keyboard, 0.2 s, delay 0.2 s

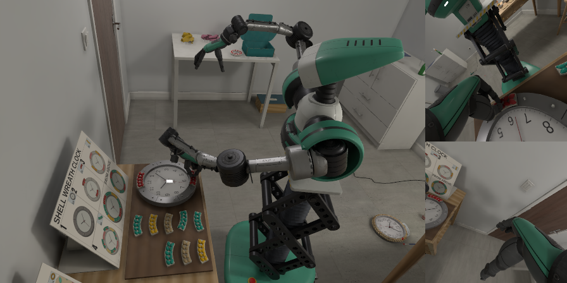R 39 545 1219, 0 100 0, -100 0 9, 96, tips 15 -12 123, 21 106 124, 4 106 125, -13 107 122, -28 104 102. L 2 895 893, 1 100 -1, -99 1 -14, 0, tips 16 -39 124, 17 -53 124, 6 -44 71, -10 -40 63, -21 -40 57. Base. Camera 955, 6 62 78, 100 -10 0

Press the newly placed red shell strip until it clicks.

L> ring 0 -1 -1 little 1 -1 -2
